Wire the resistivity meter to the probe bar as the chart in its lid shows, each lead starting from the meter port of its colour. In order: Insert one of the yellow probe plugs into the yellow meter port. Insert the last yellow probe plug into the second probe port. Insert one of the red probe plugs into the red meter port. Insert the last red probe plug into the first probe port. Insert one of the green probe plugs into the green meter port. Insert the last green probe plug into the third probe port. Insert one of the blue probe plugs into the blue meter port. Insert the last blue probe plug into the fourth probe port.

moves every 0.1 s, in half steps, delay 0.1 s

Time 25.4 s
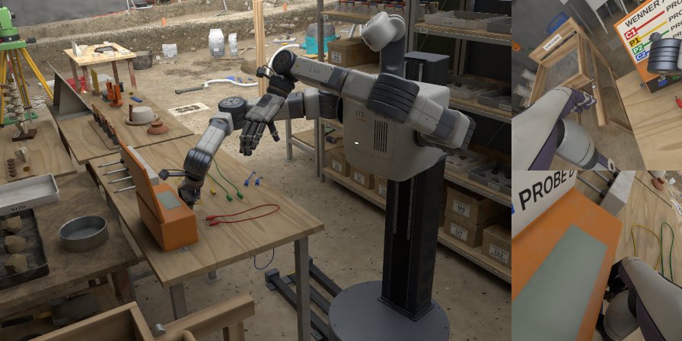C525 R432691594495599487458510590004t518533606i518562608m506544569r490541563l479539558e473629654 L496621559500600500577500563096t515512623i521394624m504394625r487393622l472396602e573581514

Rt499495501i499505499r500500502l500500502
Ri499500500
Ri500498501r500500502
R500500503r500500502
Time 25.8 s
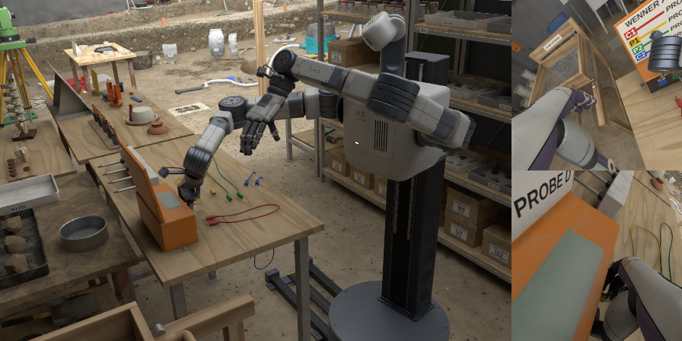C525 R432691594495599487458510590011t517528607i517566608m506544574r490541565l478539560e473629654 L496621558500600500577500563096t515512623i521394624m504394625r487393622l472396602e573581514

R503496506
hold
hold
hold
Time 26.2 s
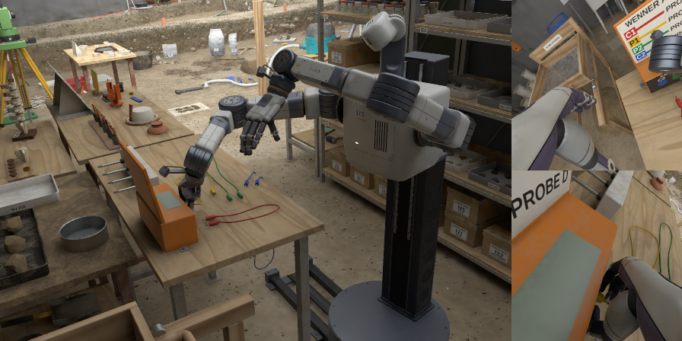C525 R432690595495599487458510590011t517528607i518565608m506544575r490541566l478539560e473628655 L496621559500600500577500563096t515512623i521394624m504394625r487393622l472396602e573581514

Rt500499500i500502500
hold
R501496501
R501490501
R504476504500496500500
R507458510500492500500
